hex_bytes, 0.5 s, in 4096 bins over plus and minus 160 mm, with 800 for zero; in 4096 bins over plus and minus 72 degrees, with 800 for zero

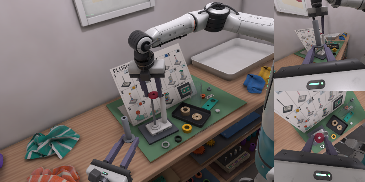R -2 459 660, 8 97 25, 97 -1 -26, 45. L -103 506 464, 42 0 91, 91 0 -42, 39. Base. Camera 682, -9 55 83, 99 15 0

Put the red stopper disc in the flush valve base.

79A7B4801800800800ADA800800800800800800C62800800800
